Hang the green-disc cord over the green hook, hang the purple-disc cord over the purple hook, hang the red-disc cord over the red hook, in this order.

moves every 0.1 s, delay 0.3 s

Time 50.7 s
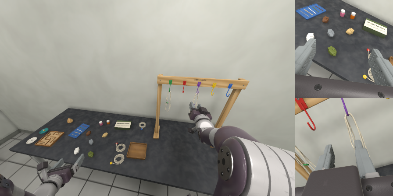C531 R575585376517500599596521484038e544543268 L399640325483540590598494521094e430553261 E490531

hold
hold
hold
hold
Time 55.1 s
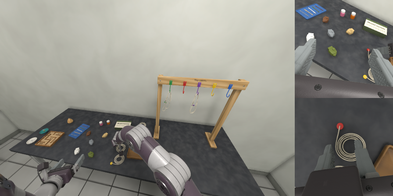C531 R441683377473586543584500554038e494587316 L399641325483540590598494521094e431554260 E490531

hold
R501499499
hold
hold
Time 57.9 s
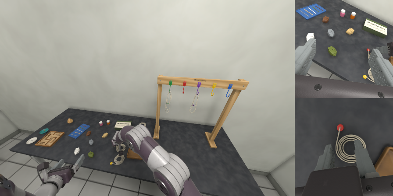C531 R439685380473586543584500554033e492590318 L399641325483540590598494521094e430554260 E490531

R487522516
R494520508
R498516503501500501497
R500509500501500501497
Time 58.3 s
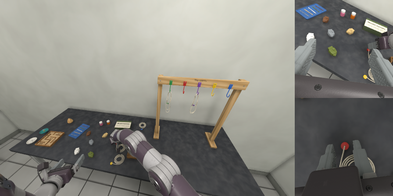C531 R432694389473586543585500553033e489607322 L399641325483540590598494521094e431554260 E490531

hold
hold
hold
hold
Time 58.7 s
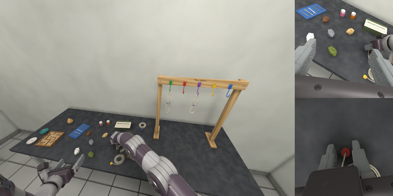C531 R431699390473586543585500553030e488612323 L399641325483540590598494521094e431554260 E490531

hold
R501500500
R501502500
R502504499
R501505499
R501505499
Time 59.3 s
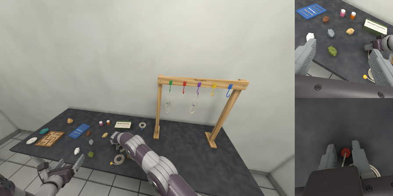C531 R431700390473586543585500553030e488613323 L399641325483540590598494521094e431554260 E490531

R501505499
R501499499
hold
hold
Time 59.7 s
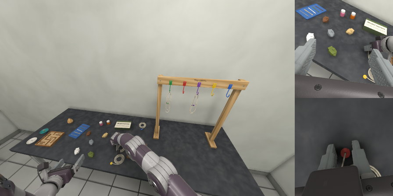C531 R431701390472586544585500553030e488614323 L399641325483540590598494521094e430554261 E490531

hold
hold
hold
R501499500500500500470
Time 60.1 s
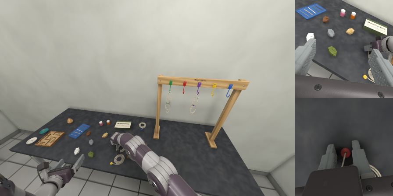C531 R431701390472586543585500553030e488614323 L399641325483540590598494521094e431554260 E490531

hold
hold
hold
hold
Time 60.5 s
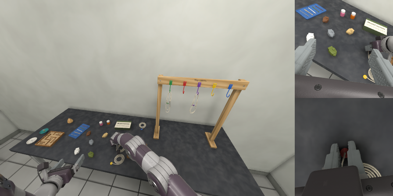C531 R431701390473586543585500553016e488614323 L399641325483540590598494521094e431554260 E490531

hold
R501490498
R502480497
R503468496
R504462496
R503455496
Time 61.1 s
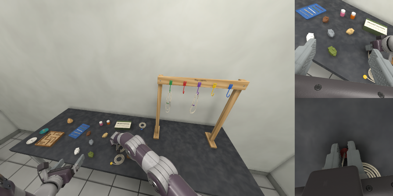C531 R431697389472586544584500553016e488610322 L399641325483540590598494521094e431554260 E490531

R503454495
R503457495
R503462496
R503470497
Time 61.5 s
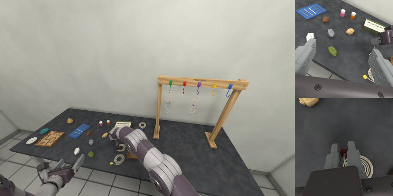C531 R432680388472586544584500554016e490595320 L399641325483540590598494521094e431554260 E490531

R502479498
R502490498
R501496499
hold
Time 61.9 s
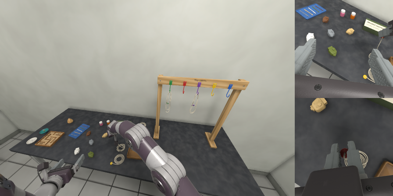C531 R433668387472586543585500553016e492587318 L399641325483540590598494521094e431554260 E490531

hold
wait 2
R504494502501500501500
R511482511503501504500
R523464523506503509500
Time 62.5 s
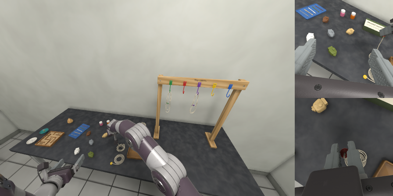C531 R433667387473586543585500553016e493586318 L399641325483540590598494521094e431554260 E490531

R538446534510505513500
R554431540514507514500
R567422539517509514500
R575420532519511513500
